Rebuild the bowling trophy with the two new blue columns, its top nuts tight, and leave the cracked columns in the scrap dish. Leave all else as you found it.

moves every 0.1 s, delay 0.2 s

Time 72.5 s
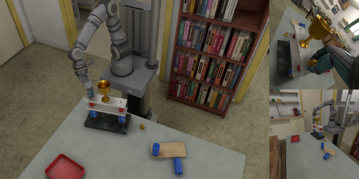C547 R445735467500600500543500410017t512523604i518553605m503553605e467662553

R489485502500504500500
R480490504500508500500
R467496506500514500500
R458501508500518500500
R456509508500521500500
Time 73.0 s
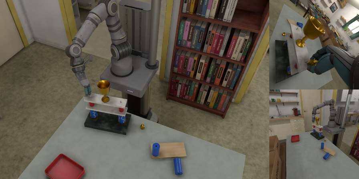C547 R441730468500600500538500407017t512523604i518553605m503553605e467662555

R461518507500522500500
R473532504500522500500
R483545503500521500500
R492555501500521501500
R496561500501521501500
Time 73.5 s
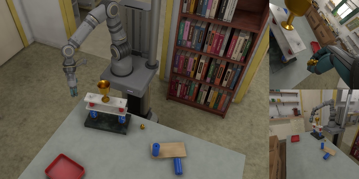C547 R425738471501600500507500400017t512523604i518553605m503552605e469661551

R499563499500521500500
R500564499500520500500
R501563499500519500500
R502560499500518501500
R502550500500515501500
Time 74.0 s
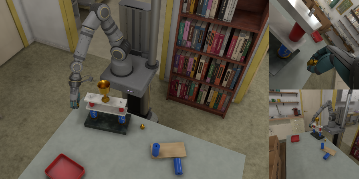C547 R423765471501600500475500403017t512523604i518553605m503552605e457665549

R501538500500512501500
R501527501
R501519500501503500500
hold
R500504499
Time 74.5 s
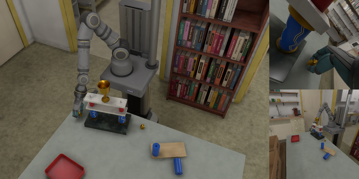C547 R424783471500600500457500410017t512523604i518553605m503552605e444673541

hold
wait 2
R500500500t501507499i500495499m500498499
Rt501500500i500499500m500499500
Rt500499500i500501500m500501500
R500498500t500499500i500502500m500502500
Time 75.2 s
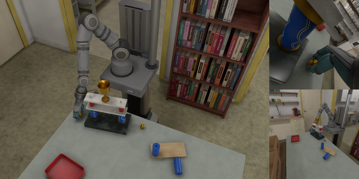C547 R424785471500600501457500410018t512523604i518553605m503553605e442674540

R500490500t500499500i500502500m500503500
R499480500t500498500i500503500m500503500
R499464500t500492500i500509500m500510500
R500453500500499500500t500487500i500514500m500514500
R501455501t500483500i500517500m500518500
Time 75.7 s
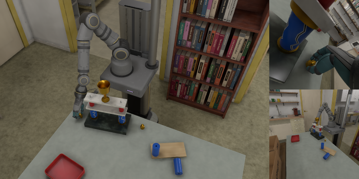C547 R424782471500600500457500410023t512520605i518556606m503555605e445672540

R501463503t500481500i500518500m500519500
R500462505t500485500i500515500m500516500
R500454508i500509499e564486496
R501449510e588492475
R503450508e590502464
